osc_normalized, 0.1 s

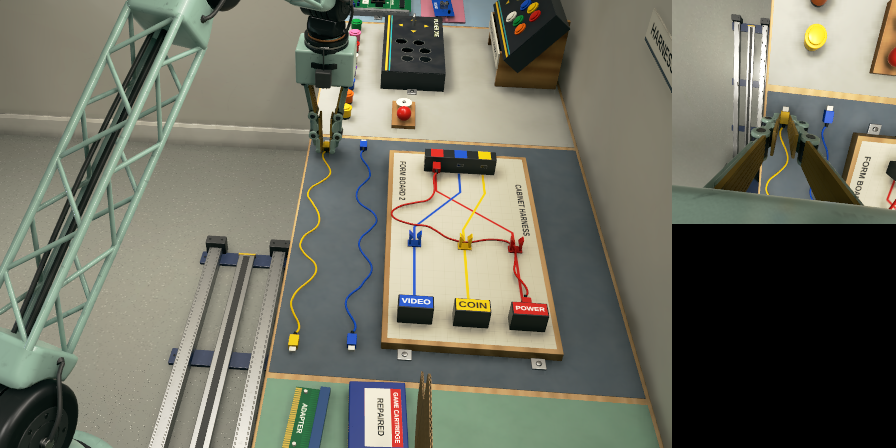R 918 -323 27, 0 0 -100, -3 -100 0, 17. Base. Camera -483 -445 978, 76 5 -65, 8 -100 1

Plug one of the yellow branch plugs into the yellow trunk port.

[0.000, 0.000, 0.000, 0.000, 0.000, 0.000, 1.00, 0.000, 0.000, 0.000]
